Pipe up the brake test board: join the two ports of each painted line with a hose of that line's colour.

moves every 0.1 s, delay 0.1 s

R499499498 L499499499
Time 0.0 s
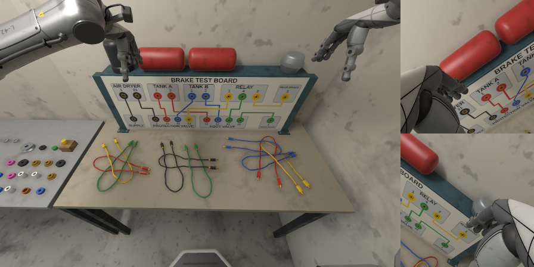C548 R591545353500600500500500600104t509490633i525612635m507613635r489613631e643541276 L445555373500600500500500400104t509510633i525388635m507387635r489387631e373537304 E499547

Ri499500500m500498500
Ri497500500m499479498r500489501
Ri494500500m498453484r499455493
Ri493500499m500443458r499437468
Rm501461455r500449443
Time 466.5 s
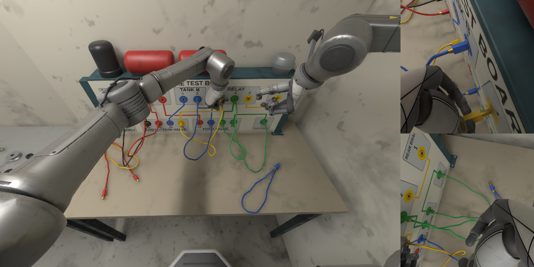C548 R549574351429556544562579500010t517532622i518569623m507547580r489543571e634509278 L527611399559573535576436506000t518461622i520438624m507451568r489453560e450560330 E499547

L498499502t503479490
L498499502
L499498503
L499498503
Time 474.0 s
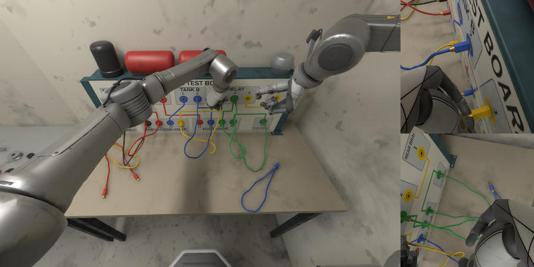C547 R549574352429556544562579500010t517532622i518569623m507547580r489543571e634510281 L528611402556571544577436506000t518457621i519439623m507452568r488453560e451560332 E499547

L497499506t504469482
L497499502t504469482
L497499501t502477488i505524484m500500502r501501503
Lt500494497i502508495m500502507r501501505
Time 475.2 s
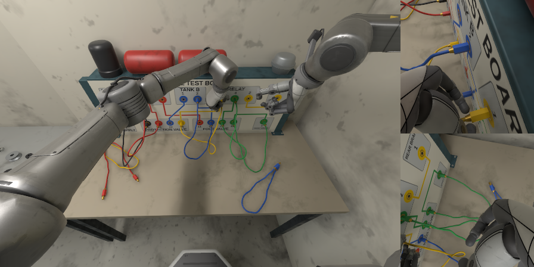C548 R549574351429556544562579500010t517532622i518569623m507547580r489543571e634509278 L527611400555571544577436506007t517466623i518432624m507453580r490457572e450560330 E499547

hold
hold
R500502498500503497500t500499500i500501500 L494492493
R502505497500506494500 L489486484
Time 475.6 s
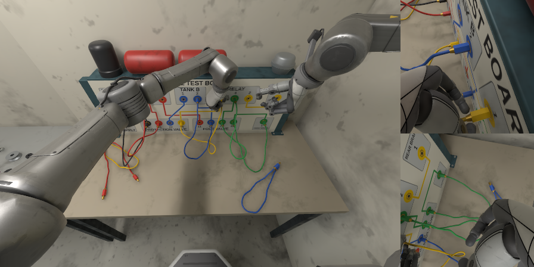C548 R549574351430556544562578499010t517532622i518569623m507547580r489543571e634509278 L527611400555571544577436506007t517466623i518432624m507453580r490457572e450560330 E499547

R504511495500509491500 L486487470500500499500
R507516494500512488500 L487494457500500498500
R511523493500514486500 L484499450500501497500e465515497
R515528493500515486500 L479502450500501496500
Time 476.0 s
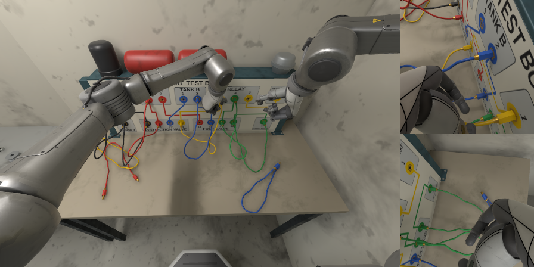C548 R554581349448566554573568488011t517531622i518570623m507547580r489543571e629507284 L521607384557569545575434505007t517466623i518432624m507453580r490457572e435561330 E499547

R518534493499515486500 L473505454500501496500
R520538492498515486500e480505529 L468505458500501496500
R521542491498515486500e478509531 L463506462499502496500
R522544491497515486500e478516532 L459506465499502496500
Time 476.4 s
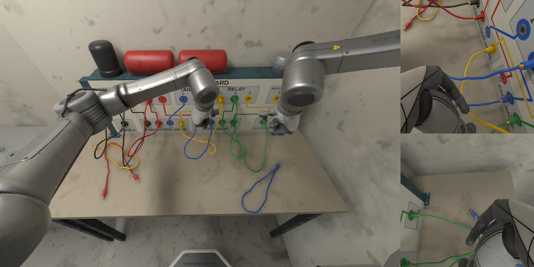C548 R563597347473574561580553471011t517531622i518570623m507547580r489543571e623509294 L509609367562565545571430503007t517466623i518432624m507453580r490457572e416567326 E499547

R522547492497515486500e476523534 L455508468500501496500
R523549492496515486500e478527533 L454508471500501496500
R522550492496515487500e477531532 L453508474500502495500
R522550492495514487500e478535529 L453507477500502495500
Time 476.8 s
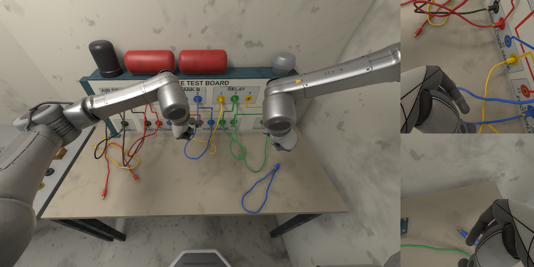C548 R574618344500580560580535452011t517531622i518570623m507547580r489543571e615519307 L491612356566560544567425502007t517466623i518432624m507453580r490457572e394571316 E499547

R520550493495514487500e476538528 L461506482500501495500
R519550494495514488500 L473504488500501495500
R518549495494515488500 L486502494
R516549496494515488500
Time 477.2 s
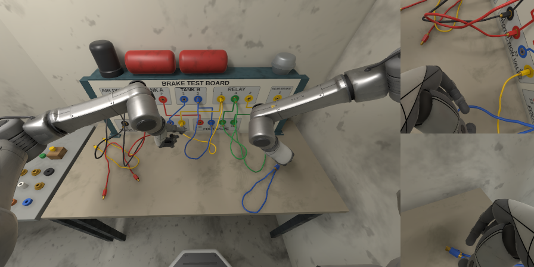C548 R584639342526582550573517434011t517531622i518570623m507547580r489543571e606536317 L479614351571556543562421501007t517466623i518432624m507453580r490457572e380572306 E499547

R513546497493514488500
R509543497493513490500
R505535497496509493500
R503525498499504497500
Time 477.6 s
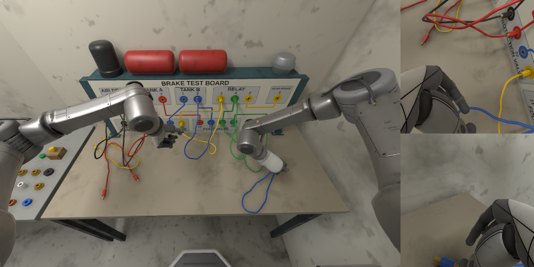C548 R588655340545581537562501421011t517531622i518570623m507547580r489543571e599551321 L479614351571556543562422501007t517466623i518432624m507453580r490457572e380572306 E499547

R501513499500501499500
hold
R500499499
hold
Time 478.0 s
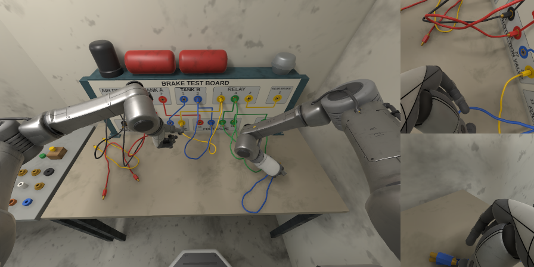C548 R589660340547581535560500420011t517531622i518570623m507547580r489543571e596558322 L479614351571556543562421501007t517466623i518432624m507453580r490457572e380572306 E499547

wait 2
L501499499
hold
L501500499
hold
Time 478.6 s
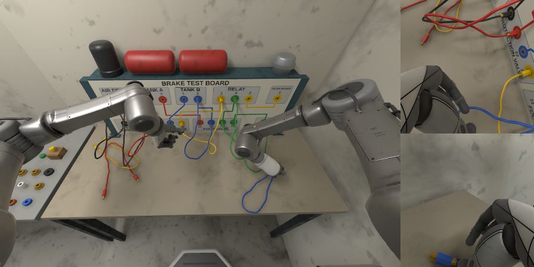C548 R589660340547581536560500420011t517531622i518570623m507547580r489543571e596557322 L479614351571556543562421501007t517466623i518432624m507453580r490457572e380572306 E499547

hold
hold
R510508508503500496500
R519517516506500492500
